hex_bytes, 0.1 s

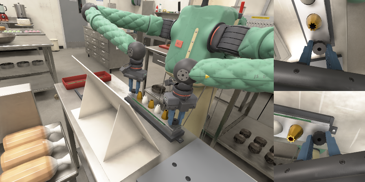R 10 363 683, 0 100 0, -87 0 50, 29. L 177 364 446, 0 100 0, 98 0 17, 29. Camera 1273, 3 47 88, 100 -7 0

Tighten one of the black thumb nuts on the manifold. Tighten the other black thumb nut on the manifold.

7FE7FD7FB7FC801AA4C9A8008008008047FFAA7C89
